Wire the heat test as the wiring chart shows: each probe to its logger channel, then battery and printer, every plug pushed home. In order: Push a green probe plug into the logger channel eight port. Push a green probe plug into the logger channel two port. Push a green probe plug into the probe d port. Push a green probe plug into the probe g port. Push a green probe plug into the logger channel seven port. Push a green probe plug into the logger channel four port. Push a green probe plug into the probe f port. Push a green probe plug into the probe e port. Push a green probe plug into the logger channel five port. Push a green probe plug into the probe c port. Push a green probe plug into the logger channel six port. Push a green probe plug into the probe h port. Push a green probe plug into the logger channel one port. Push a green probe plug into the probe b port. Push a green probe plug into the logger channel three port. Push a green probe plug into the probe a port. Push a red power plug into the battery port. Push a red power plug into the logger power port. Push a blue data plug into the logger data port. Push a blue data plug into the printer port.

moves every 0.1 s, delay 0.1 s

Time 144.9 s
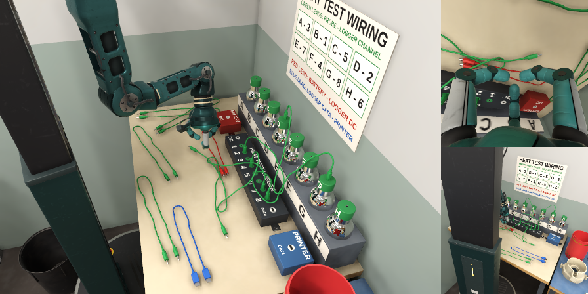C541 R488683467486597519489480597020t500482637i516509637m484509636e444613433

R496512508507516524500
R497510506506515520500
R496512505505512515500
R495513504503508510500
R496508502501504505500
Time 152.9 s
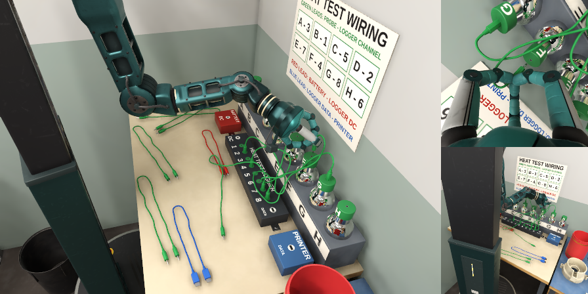C541 R566640414577564495476536590001t500490638i504502635m491505638e452612429

R500505500
R500505500
R500507500500500501500
R500509500
R500506500500500500500
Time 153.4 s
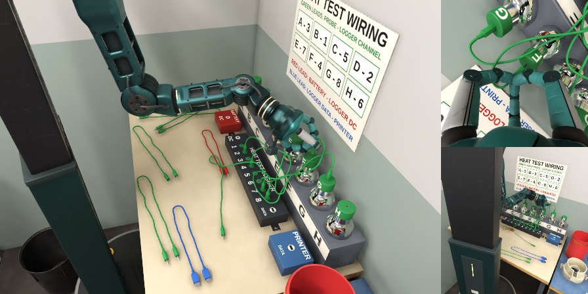C541 R566643414576565494475537590000t500490638i504502635m491505638e452612429

Rt500518485i483490483m522488479
Rt500520483i481489480m524486475
Rt500521481i479488477m525485472
R500503500t500522480i478487476m526485471
R500507500
R500510500
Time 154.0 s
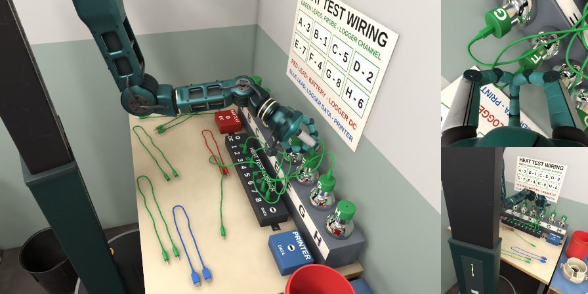C541 R566644414576565494476537590000t500490638i504502635m491505638e452612429

R500512500
R500514500
R500514500
hold
R500506500
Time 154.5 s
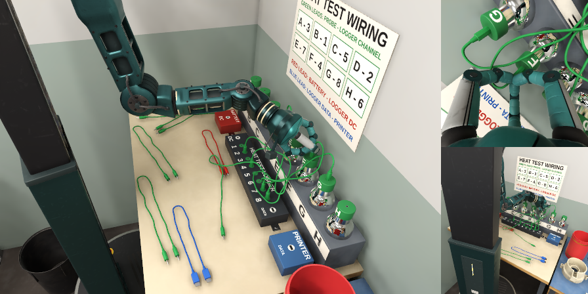C541 R566646414577564494476537590000t500490638i504502634m491505638e452612429

R500502500
R500499500
R500497500
Rt500521482i479488478m525486473
Rt500518485i483490483m522488479
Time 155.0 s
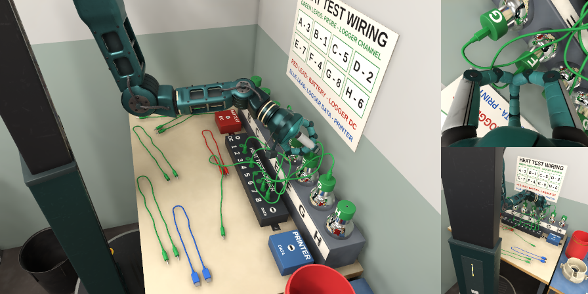C541 R566645414575566494475537590000t500490638i504502635m491505638e452612429

Rt500520483i480489480m524486475
Rt500521481i479488477m526485472
Rt500522480i478487476m526485471
Rt500516486i485491484m520489479
R500498500t500502494i499499495m506497491
Rt500493498i510506501m495503498
Rt500491499i512507502m493504499
